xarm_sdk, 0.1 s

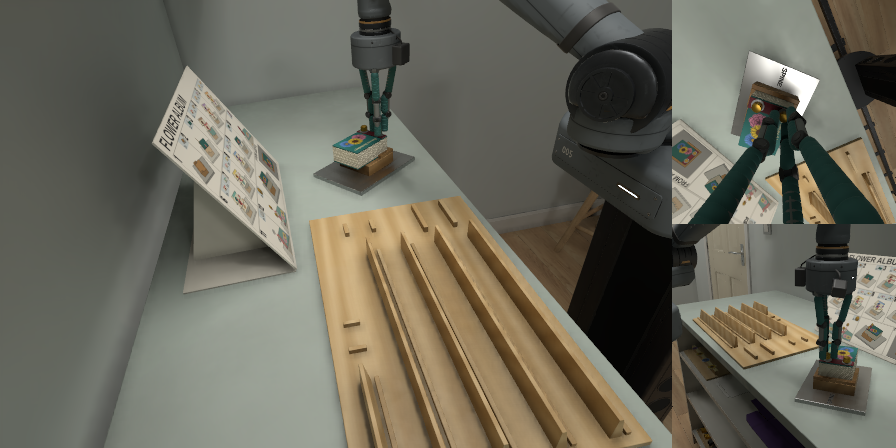R 393 -340 99, 0 0 -100, -99 -17 0, 14. Camera 606 514 461, -9 -81 -58, -98 17 -9
arm.set_servo_cartesian([393.1, -340.5, 98.6, -179.7, -0.1, -80.2])
arm.set_gripper_position(94)

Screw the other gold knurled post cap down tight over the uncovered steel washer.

arm.set_servo_cartesian([393.1, -340.4, 98.6, -179.7, -0.1, -80.7])
arm.set_gripper_position(162)
